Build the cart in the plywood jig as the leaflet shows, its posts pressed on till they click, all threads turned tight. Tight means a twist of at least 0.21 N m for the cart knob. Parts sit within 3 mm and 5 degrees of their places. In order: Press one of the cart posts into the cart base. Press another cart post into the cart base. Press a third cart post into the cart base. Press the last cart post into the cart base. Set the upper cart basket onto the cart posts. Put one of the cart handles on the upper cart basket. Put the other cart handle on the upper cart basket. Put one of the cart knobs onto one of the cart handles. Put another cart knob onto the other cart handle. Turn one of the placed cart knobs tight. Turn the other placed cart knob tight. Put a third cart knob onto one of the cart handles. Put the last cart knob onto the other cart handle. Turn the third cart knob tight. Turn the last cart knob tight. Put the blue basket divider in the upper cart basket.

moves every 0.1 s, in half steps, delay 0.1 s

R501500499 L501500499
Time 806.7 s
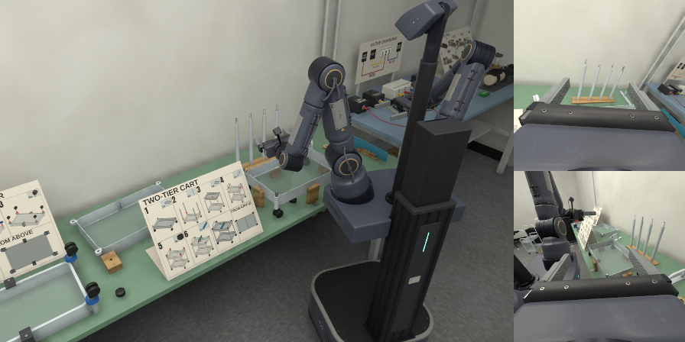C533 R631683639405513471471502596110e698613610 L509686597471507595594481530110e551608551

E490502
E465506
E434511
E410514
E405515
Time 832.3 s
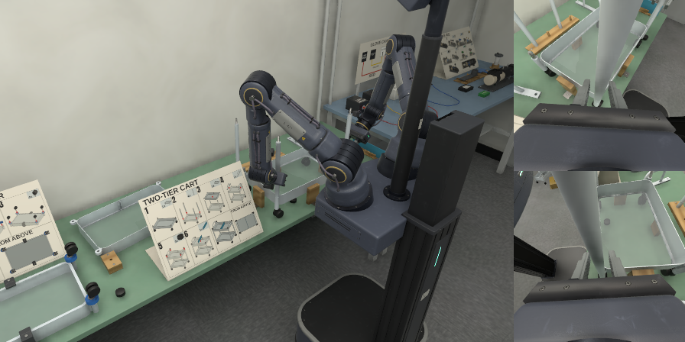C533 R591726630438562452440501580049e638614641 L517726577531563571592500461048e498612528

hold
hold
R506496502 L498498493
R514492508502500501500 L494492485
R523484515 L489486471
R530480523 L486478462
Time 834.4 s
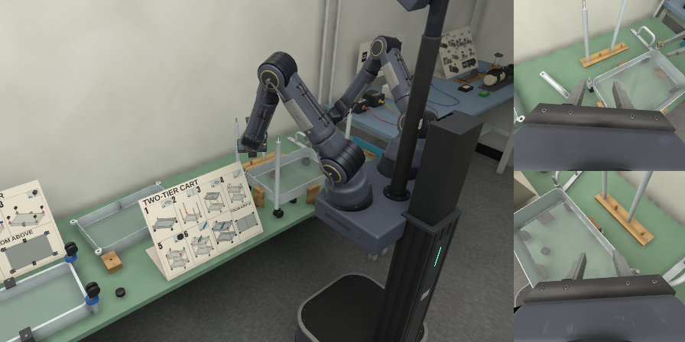C533 R549730660431572501501499600050e619619641 L490707607495563578600499507050e510601534

R420526545502532507500e449550511 L490540598499486502500
R423526544502532507500e426544494 L490540595499486502500
R426526544504534508500 L487544593502486501500
R427524545504534508500 L481552587502488501500
R430522545504534508500 L477560576499490502500
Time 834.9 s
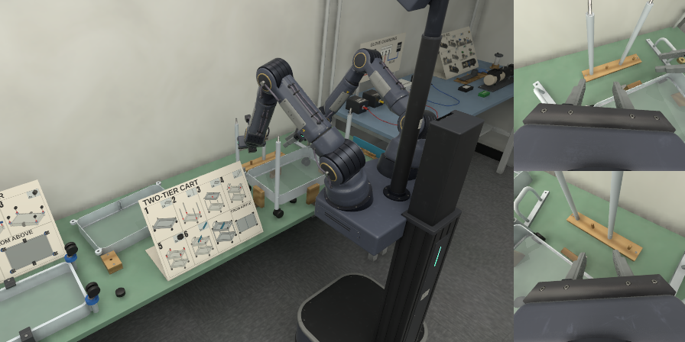C533 R527737672430568523531499595050e600631638 L486719634485563577598499520050e511614557

R437522540502532507500 L470570568499490502500
R446518534502528507500 L468578561502490501500
R462514526504520505500 L468578551502492501500
R479506514503512502500 L473566542499494502500
R491500505502506501500 L481546528499496502500
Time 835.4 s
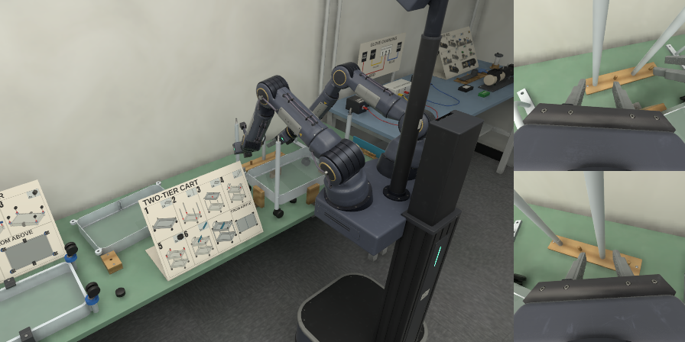C533 R513743681434564541553500585050e584640629 L478737651479563575596499527050e510635571

L489530514
L496514505
hold
hold
hold
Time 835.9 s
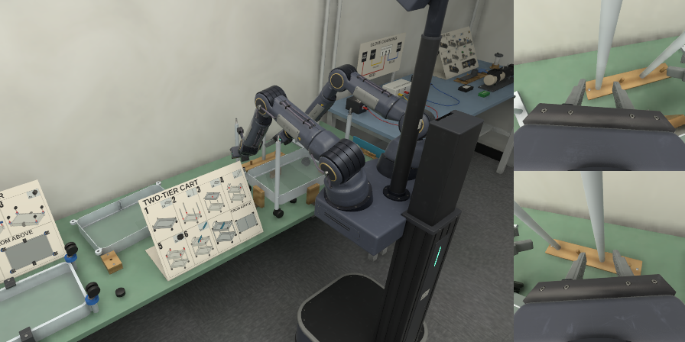C533 R512743682435563542554500584050e583640628 L476743655478563575596500529050e509640573

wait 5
L503498500
hold
hold
hold
R499502502e490508493 L500500503
R496506505 L500504507
R491512508500502500500 L496510515
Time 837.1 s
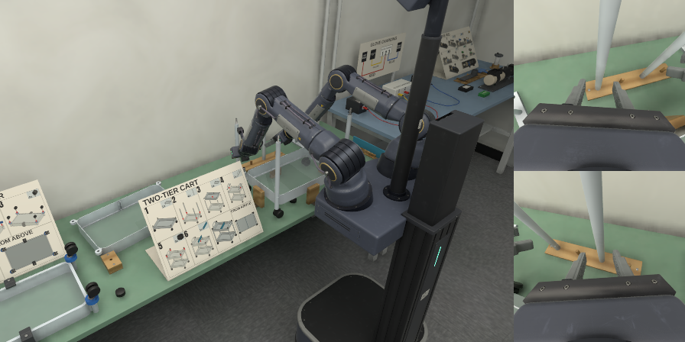C533 R511743682435563542554500584050e581641627 L476743656478563575596500529050e509641573

R486518515 L496518522
R479522517 L494522528
R477524517502500501500 L492524530
R478522516 L494520528500498500500
R481518511 L493518522
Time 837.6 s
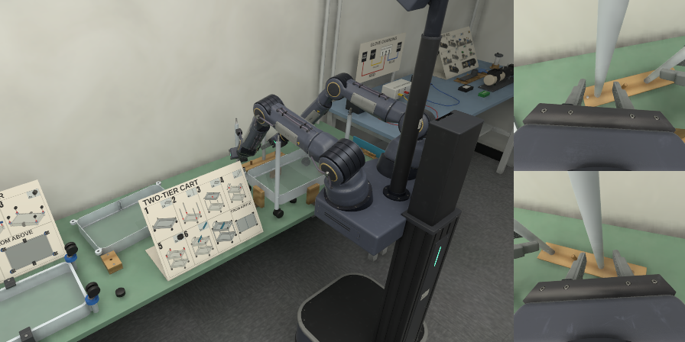C533 R505750687435563543555500584050e581651629 L473750663478563574596500529050e508651575

R487512507 L496512515
R494508505 L500506507
L502500504
hold
hold
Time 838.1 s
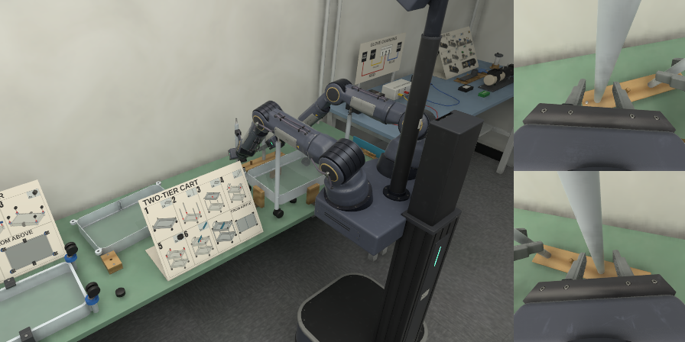C533 R503752688435563543555500584050e581655630 L473752666477563574596500529050e507656575

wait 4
L504498498
hold
hold
hold
R500496497500500500460 L502498497500500500460
R500496497500500500460 L502498497500500500460
R501498498500500500460 L504498498500500500460
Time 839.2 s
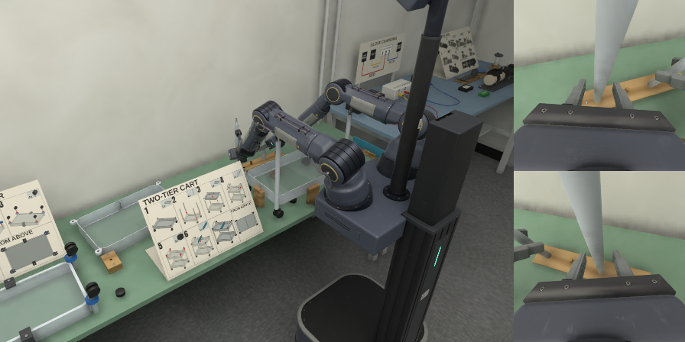C533 R503752688435563543555500584050e581655630 L473752666477563574596500529050e507655575

L503498500502500501460
R502498497500500500460 L503498500502500501469
hold
R501498498
hold
hold
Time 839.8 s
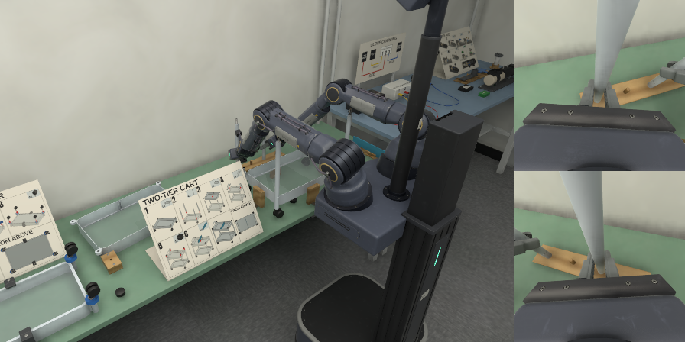C533 R503752688435563543555500584018e581655630 L473752666477563575596500529017e508655575

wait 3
R501492498 L502494497
R501486498 L502486497
R502472497 L501472498500500500500
R502462497 L503458500
R501446498e502462494 L504446498
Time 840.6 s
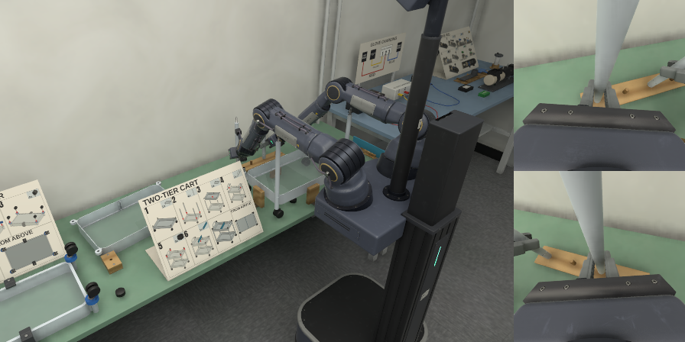C533 R503748688435563543555500584018e581651630 L473748666477563574596500529017e508651574

R504436498e508450493 L502434497
R508428496 L501422496
R519430495500498500500 L504414495500502500500
R539438492500496500500 L505410491500506500500
R561446489500494500500 L501402486500508500500
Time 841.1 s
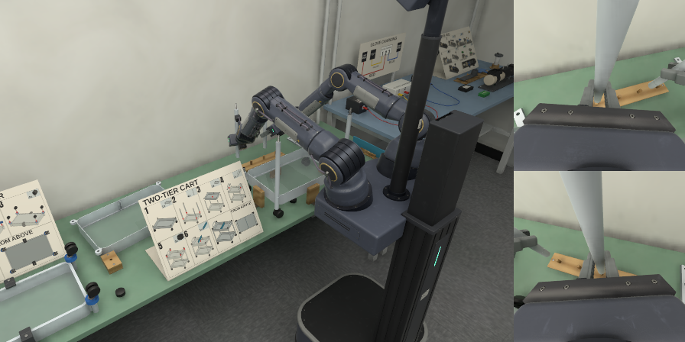C533 R506731688435563542554500584018e586634629 L473729665478563575596500528017e505636566

R582456485500492500500 L499394482500508500500
R596466483500490500500 L500394477500510500500
R605468482500490500500 L503406470500514500500
R603470481498490499500 L505424464500516500500
R605470482498490499500 L508452456501522498500
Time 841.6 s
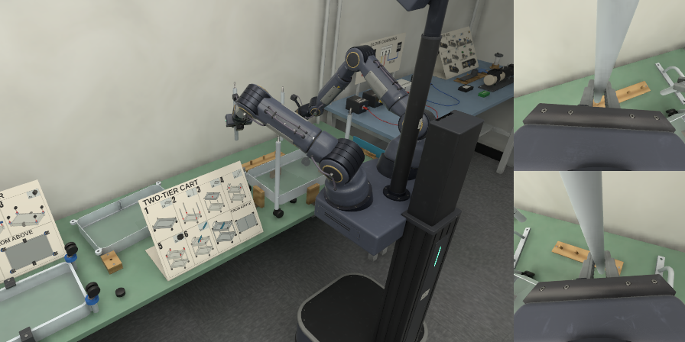C533 R530720684432563537548500588018e604617632 L473703659485563576598501519017e491630543

R602470482500490500500 L515480451501530498500
R592472482500490500500 L517502445501534498500
R579476485500490500500 L519512439501538498500
R556484490 L519516439501538498500
R535490494 L519518439501538498500
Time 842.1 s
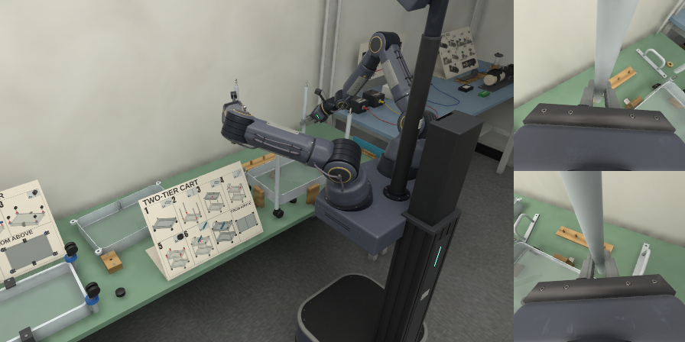C533 R554713680429563532540499592018e623608633 L476700645508563577599501490017e480648521

R517496498498498499500 L521520440500538500500
L522524441500538500500
L521528446500538497500
L521532450500538497500
L519532459501534498500e500542497
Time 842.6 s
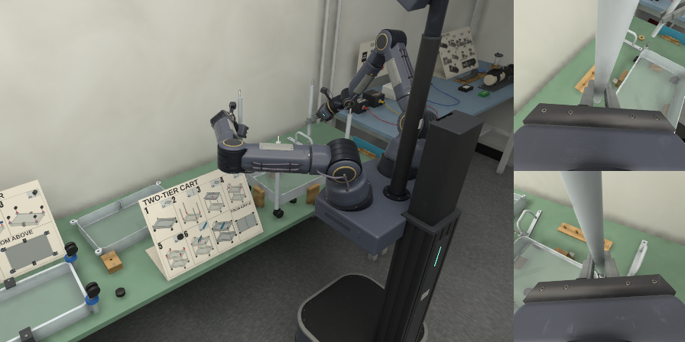C533 R557713680429564530539500592018e625607633 L481705631531563571591501459017e478661512

L517530468500530500500
L513524477498522499500
L509514485498512499500
L506504492500506500500
hold
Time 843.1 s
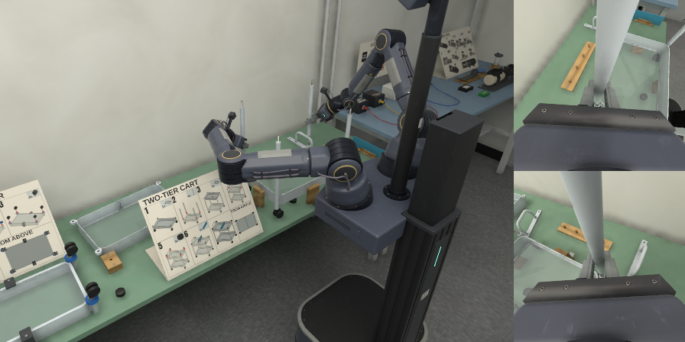C533 R557713680429564530539500592018e625607633 L484712623548562562579500439017e478669511

hold
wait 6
L500498500
R503498500
hold
hold
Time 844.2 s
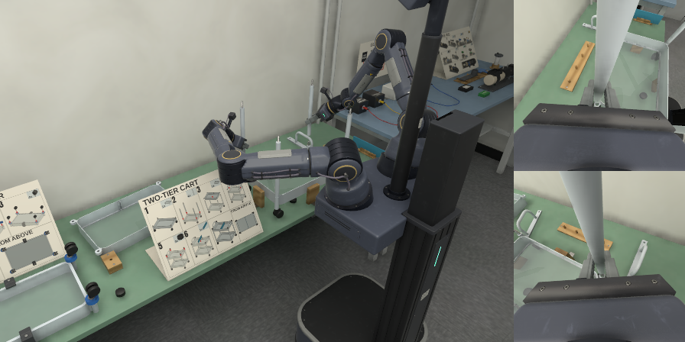C533 R557713680429564530539500592018e625607634 L484713623548562561579500438017e478669512

R501498498502500501500
hold
R502502497 L501500498
R504504498 L501504498
R503506500 L503506500
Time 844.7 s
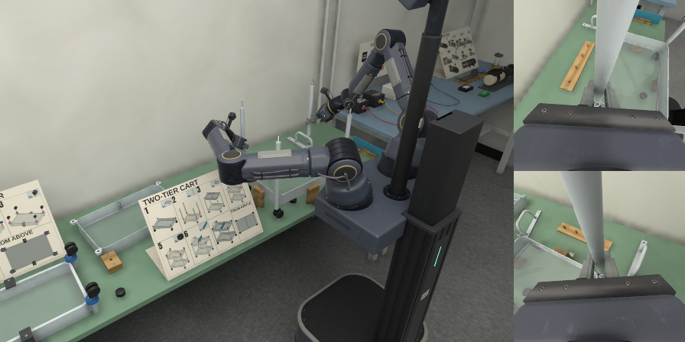C533 R557713680429563531539500592018e624607634 L484713623548562561579500438017e478669512

R503506500 L503508500
R504508498 L501508498
R504508498 L501508498
R502510497 L502508497499500502500
R501510498 L504508498
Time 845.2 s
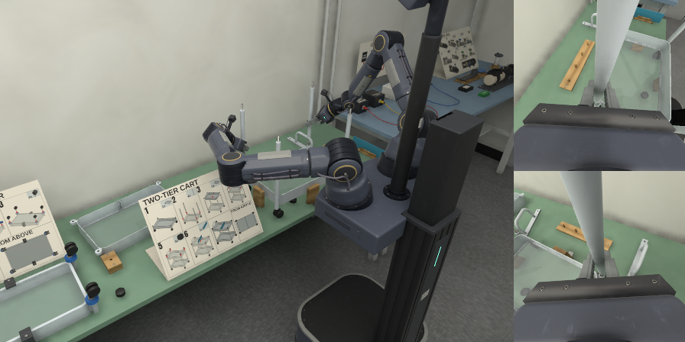C533 R557716680429563531539500592018e624609635 L484716623548563561579500438017e478671512

R503508500 L503508500
R503508500500500503500 L503508500
R504508498 L503508500
R504508498 L502508497
R502508497 L502508497
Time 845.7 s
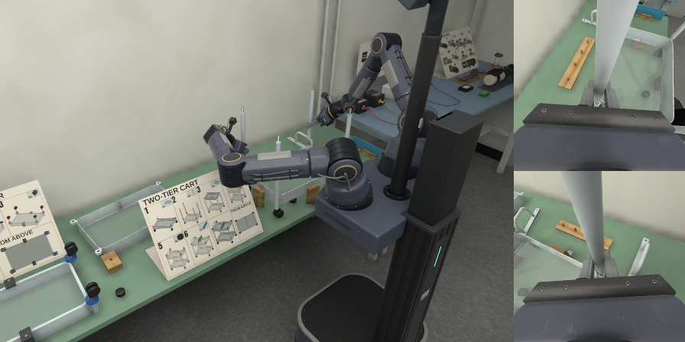C533 R557719680428562531539500592018e622611636 L484719623548563561579500438017e478672512

R501510498 L501508498
R501508498 L503508500
R503508500 L503508500
R503508500 L501508498
R501510498 L501508498
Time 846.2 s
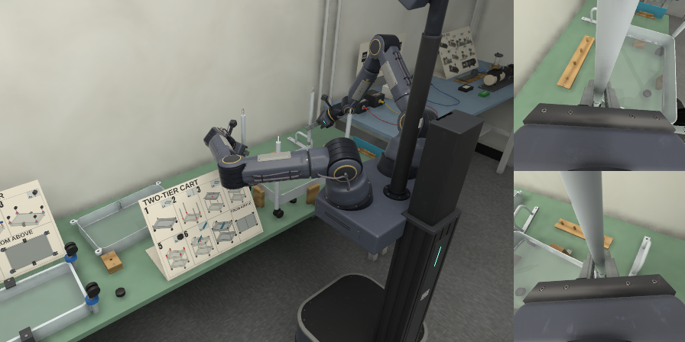C533 R557722680428562531539500592018e621613638 L484721623548563561579500438017e478674512

R501510498 L501508498
R503508500 L501508498
R503506500 L501506498
R501504498 L501504498
hold
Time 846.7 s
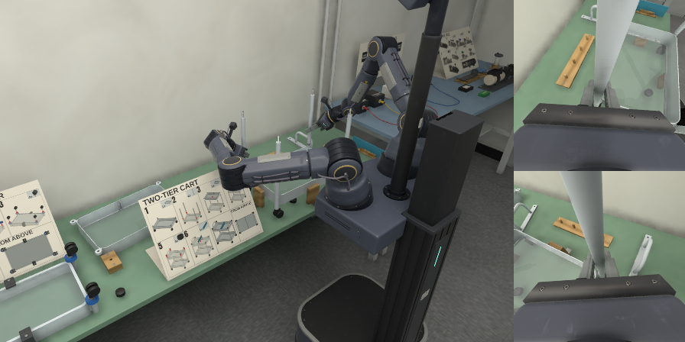C533 R557724680428562531539500592018e620615639 L484724623548563561579500438017e478675512

hold
hold
R501502498 L503500500
R501506498 L503504500
R503510500 L501510498
R503512500 L501514498
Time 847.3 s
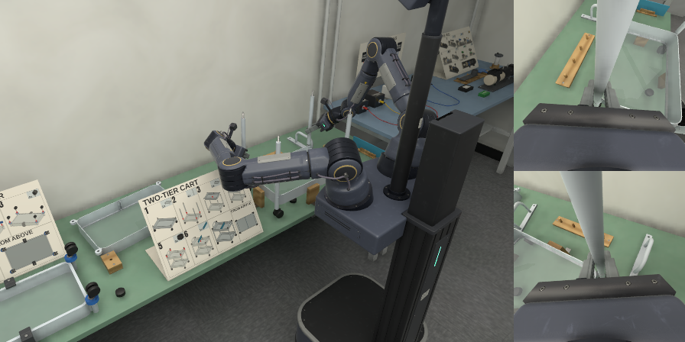C533 R557726679428562531539500592018e619616639 L484725623548563561579500438017e479676513

R503514500 L501516498
R501514498 L503514500
R503518500 L501516498
R503520500 L503518500
R503516500 L503514500
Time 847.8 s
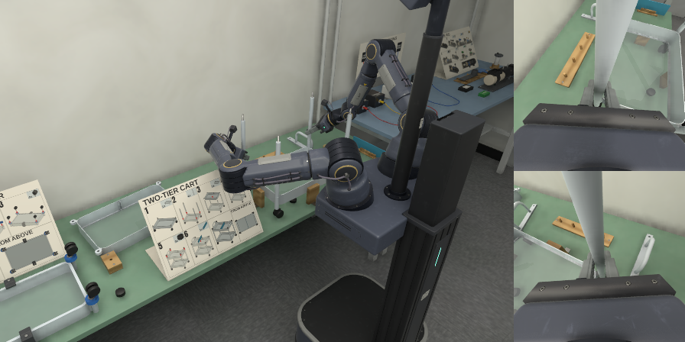C533 R557727679427561531539500592018e618618640 L484727623548562562579500438017e479678513

R503512500 L503510500
R503506500 L503506500
R503500500 L503500500
R503498500 L501496498
R501496498 L501494498
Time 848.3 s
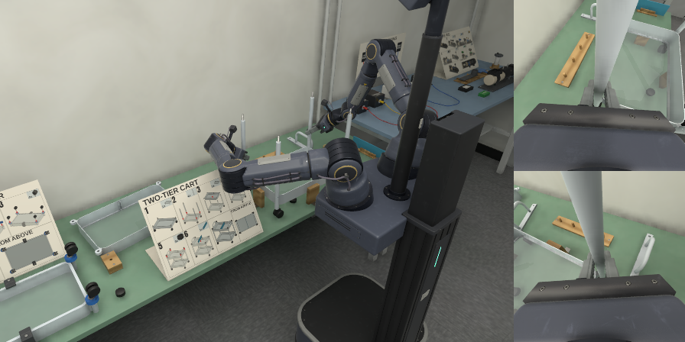C533 R557727679428562531539500592018e619618640 L484727623548563561579500438017e479678513

R501494498
hold
hold
hold
hold
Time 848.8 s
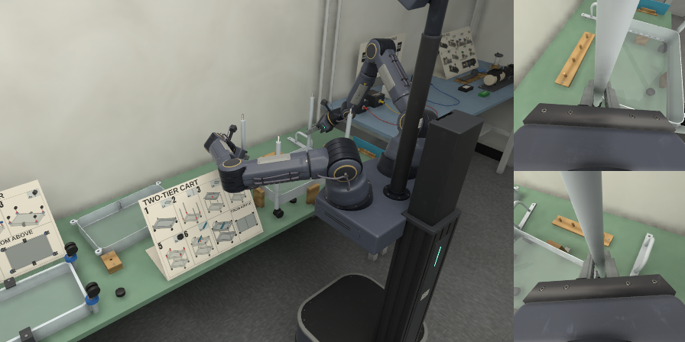C533 R557727679428562531539500592018e619617640 L484726623548563561579500438017e479677512

hold
R501498498500500500500
hold
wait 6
R501498498500500500533 L503496500500500500533
hold
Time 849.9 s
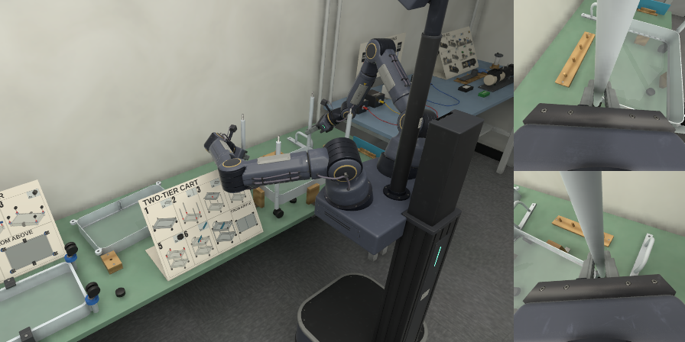C533 R557727680428562531539500592018e619617640 L484726623548563561579500438017e479677512

hold
hold
hold
hold
hold
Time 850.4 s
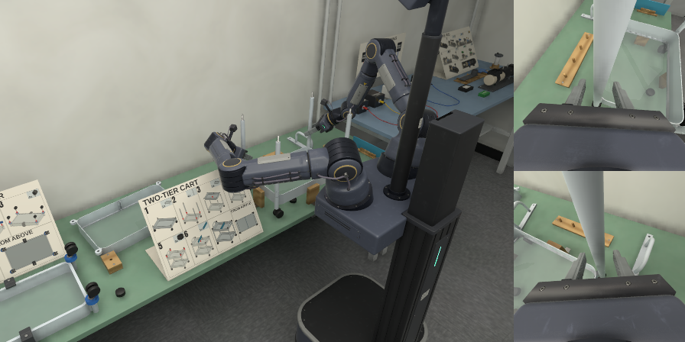C533 R557726679428562531539500592051e619617640 L484726623548563561579500438050e479677513

hold
R508496496 L498496493
R515492494 L493492487
R526486489 L484486478
R537478485 L478482470500498500490
R540468480 L472482468497494500500
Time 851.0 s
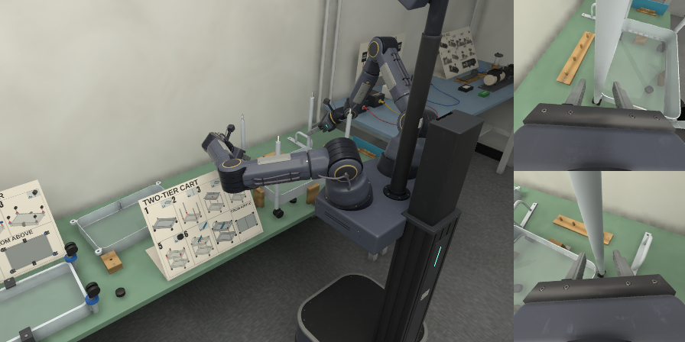C533 R562724677428562531539500592051e622614638 L481724619548563562579500439050e478676509

R535458477500500503490 L469488474497490500500
R524440475502498507500 L470502490494482501500
R509426475503494510500 L472514504493476500500
R499412474503494510500 L476522515490470500500
R494404472504494511500 L479528521490466500500
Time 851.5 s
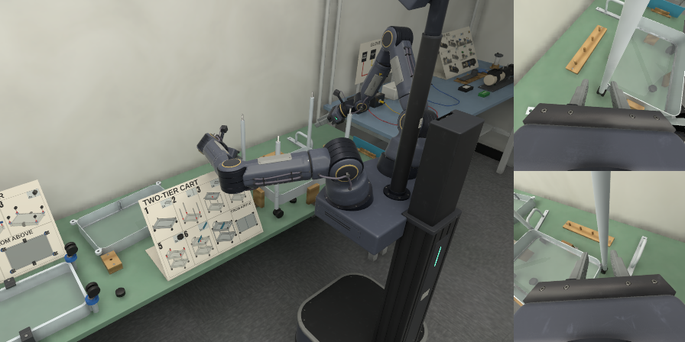C533 R567707671424557530537500593041e633601630 L473726617536567565589496454040e478672506

R485404471505492514500 L479528524490466500500
R479412469505492514500 L479526524490466500500
R473420469505492514500 L480524523489468501500
R472434471503492512500 L484520518492474501500
R476452479503494510500 L489514511494480501500
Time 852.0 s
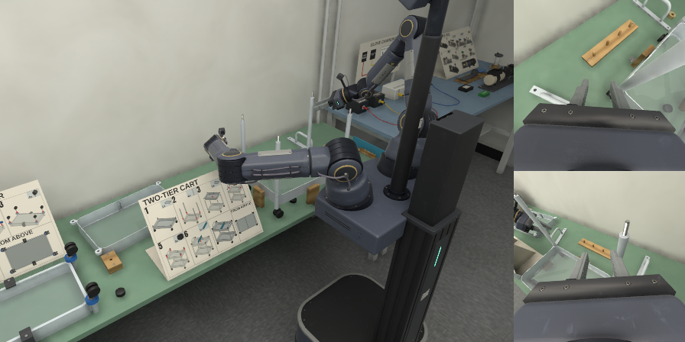C533 R561684663416546526530500595041e642591617 L467733623517573567598493483040e478667512

R487472487504496505500 L494506505497488500500
R493486492 L498502503
hold
L503498500499500502500
hold
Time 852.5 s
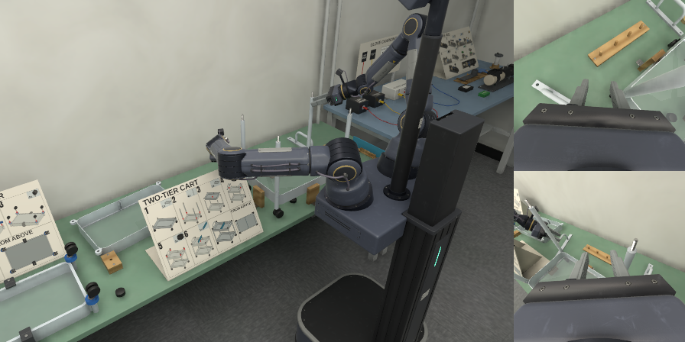C533 R559680662414544526528499596041e643590616 L466734624513574566599493488040e478666514

L503498500500500500500
hold
B500504500
B500510500
L500498497 B500517500
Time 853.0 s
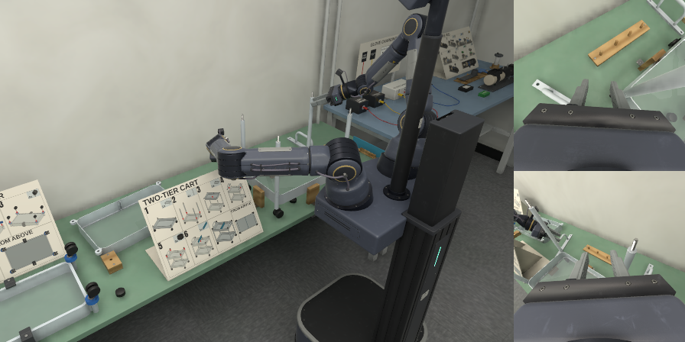C533 R558681661414544526528500596041e642590615 L465734624513574566599493488040e477666513

B500524500
B501531499
B501537499
B501542500
B500549500
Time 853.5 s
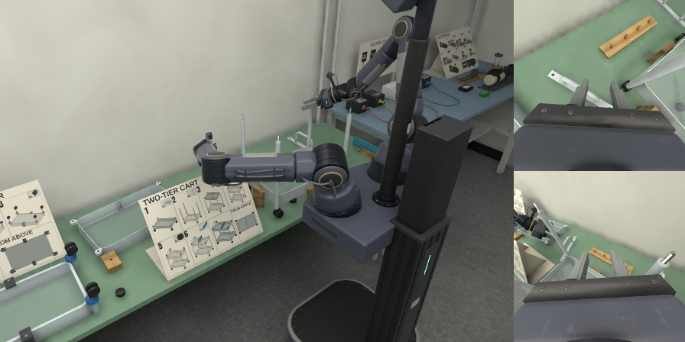C533 R543681650414544526528500596041e627590604 L451734613513574566599493488040e462666502

B500554499
B501558499
B501562499
B501567499
B501568499
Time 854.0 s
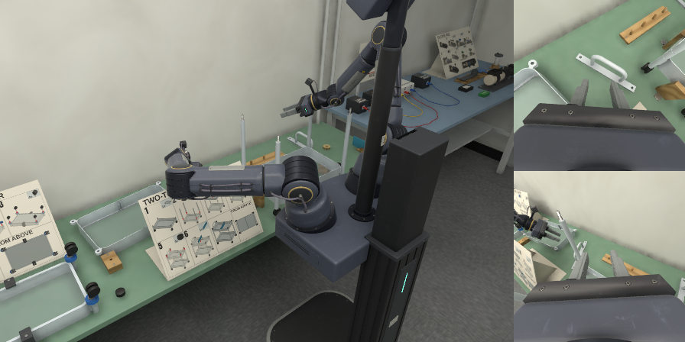C533 R518680631414544526529499596041e602590585 L425734594513574566599493488040e436666483

B501572499
B501572499
B501571500
B501572500
B501572499
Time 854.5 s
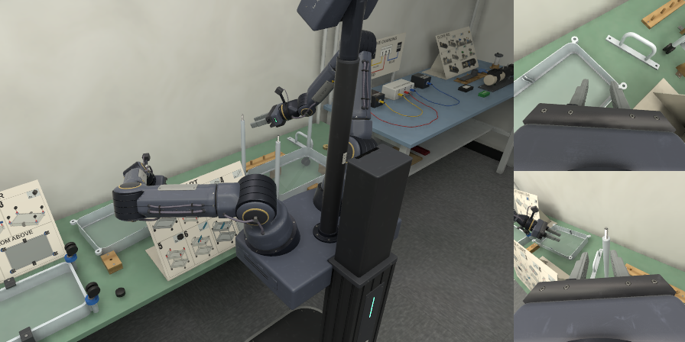C533 R487681608414544526529500596041e570590561 L394734571513574566599493488040e404666460

B501569499
B501567499
B501564499
B501561499
B501555499
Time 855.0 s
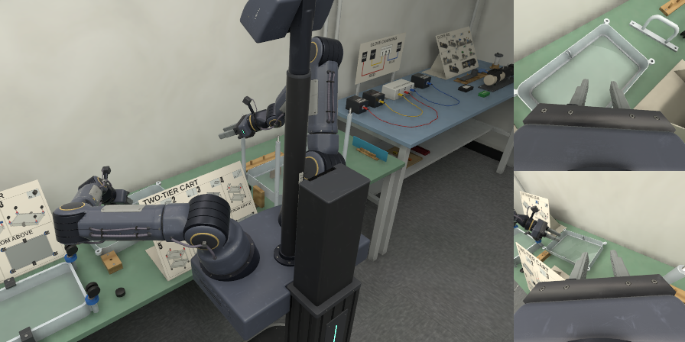C533 R460680588414544527529499596041e547590543 L367734552514574566599493487040e380666443

R504500501499500502500 B501552499
B500546500
B500540500
R507498500 B501536500
B501529500
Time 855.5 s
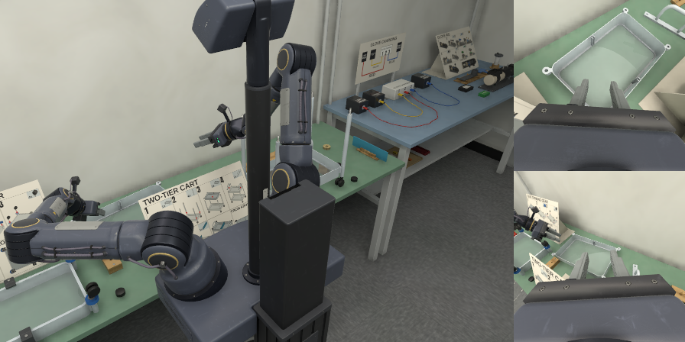C533 R440680573414544527530500596041e525591528 L347734537514574566599493487040e359666428

B500521500
B500514499
B500507499
hold
hold
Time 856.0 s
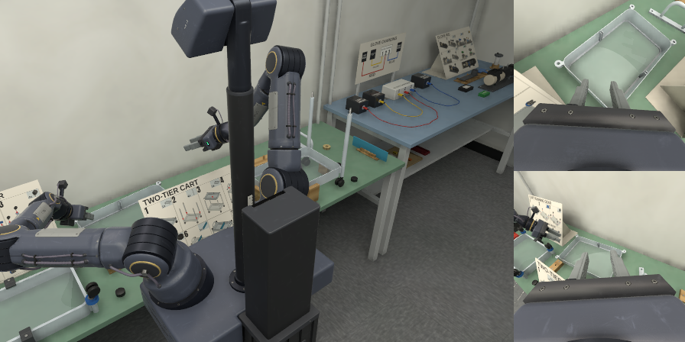C533 R433680568414544527530500595041e517590521 L340734532514574566599493487040e350666422

hold
hold
R498508503498502499500 L500502500500496500500
R493520510498504496500 L498506503497492500500
R484538518494506491500 L496512505494486501500
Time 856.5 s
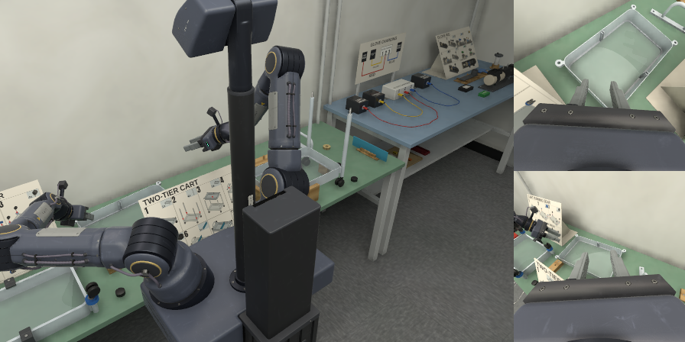C533 R432683569415545527531501595041e515591523 L340735533512574566599493490040e350665422

R476556525492510487500 L494518508493478500500
R470572530492512484500 L493524510493472500500
R467580535490514483500 L493526510490470500500
R465584537489516482500 L492524507490468500500
R465584537487516480500 L492524507490466500500
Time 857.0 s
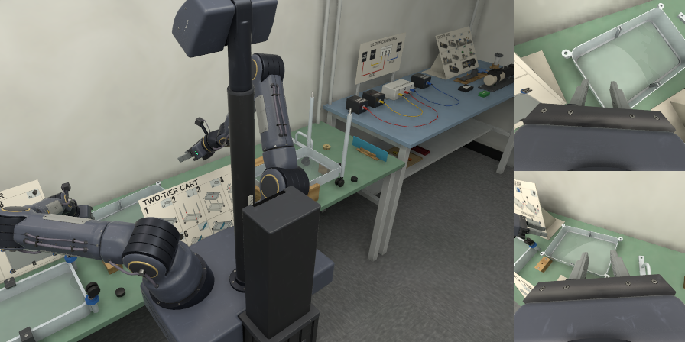C533 R425700577425558531541503591041e503598531 L338741535498579561599493512040e351658430

R468584536488516479500 L492524507490466500500
R468582536489516482500 L494524505490468500500
R468584536490518483500 L494524501489468502500
R471584536490518483500 L497526498489466502500
R472584534490518483500 L498526499490466500500
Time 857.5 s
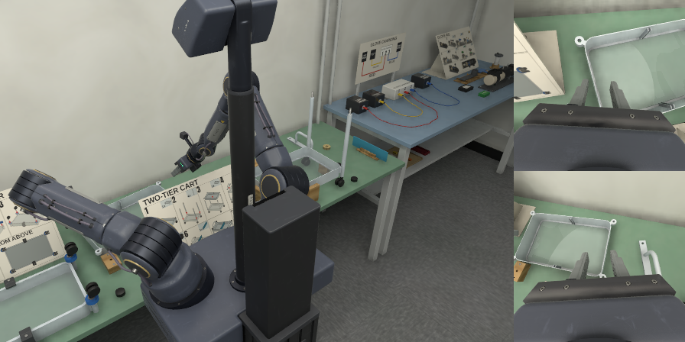C533 R415724587442574534555504584041e485613539 L336749537481584550591495542040e358645450

R472586534490520483500 L500528497490466500500e548490576
R469586532492520484500 L499526494490470500500e542500564
R470584530492518484500 L499520494492474501500
R474578528492516484500 L499514494494480501500
R478566523492514487500 L501508498497488500500
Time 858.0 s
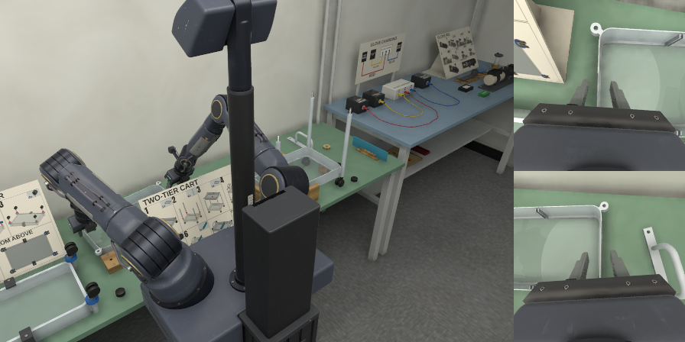C533 R406749597462586535569501572041e473640548 L335756536469588536575500566040e371642470

R484546515496512492500 L502504497
R491524508498506496500 L502500497
R496510502500502497500
hold
hold
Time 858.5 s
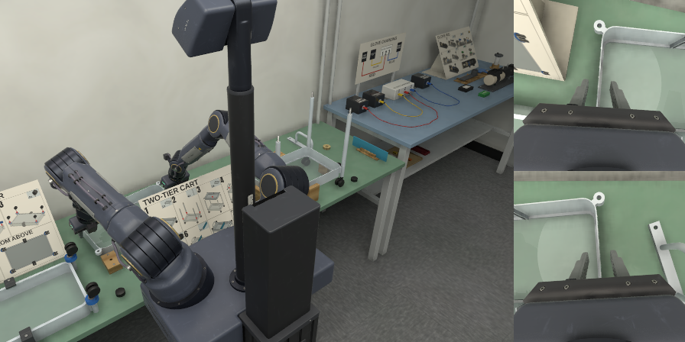C533 R403757599468588534573500568041e470650548 L335756536468588535574500568040e372643470

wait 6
R501500498 L501500498
R501504498 L501504498
R501508498 L500506500
R500508500 L500508500
R500508500 L501508498
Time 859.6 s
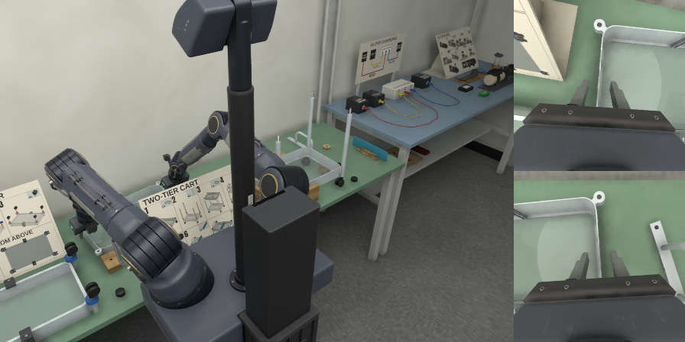C533 R403758599468588535573500568041e470651548 L335757536468588535574500568040e372644471

R501510498 L501508498
R501510498 L500508500
R500510500 L500508500
R500510500 L500510500
R501510498 L502508501
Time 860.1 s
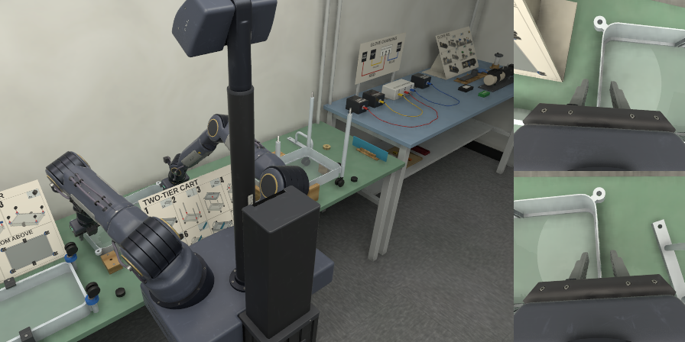C533 R403761600468588535573500568041e469655548 L334760536468588535574500568040e371647471

R501508498 L501508498
R500508500500502500500 L501508498
R500508500 L501508498
R501510498 L500508500
R501510498 L500508500
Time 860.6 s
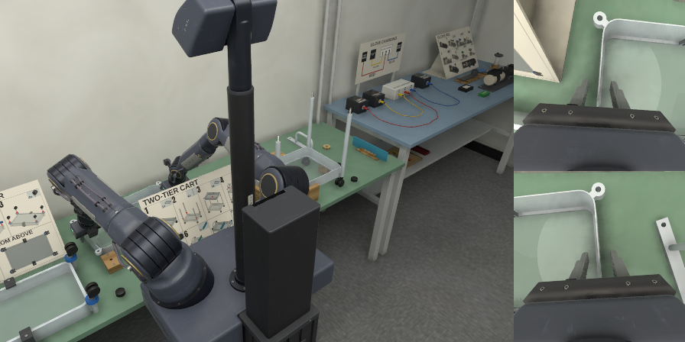C533 R403764600469588535574500567041e469657548 L334763537468588535574500568040e371649472

R498510499 L501510498
R500508500 L501508498
R501508498 L500508500498500499500
R501506498 L500508500
R500506500 L501508498
